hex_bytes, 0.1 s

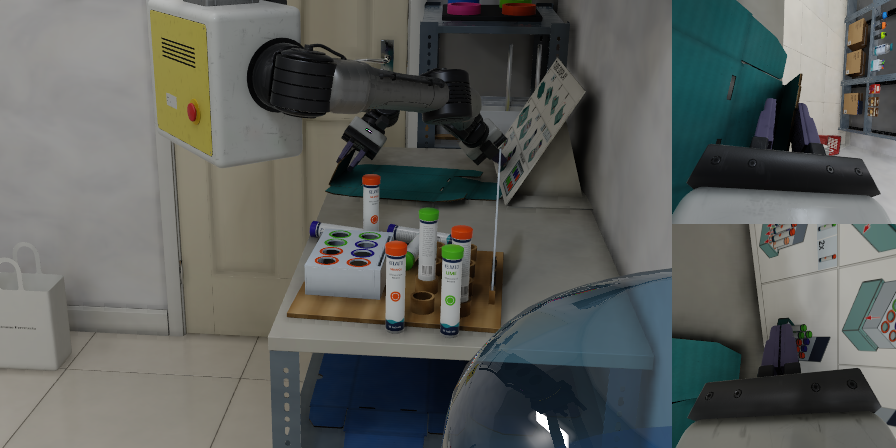R 394 616 2202, 61 64 46, 72 -70 1, 0. L 24 619 2180, -56 62 -55, -81 -55 21, 22. Base. Camera 1528, 0 34 94, 100 0 0

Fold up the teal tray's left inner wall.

7FA80C822800800800F257C17F87BD80B80982AC41800800800
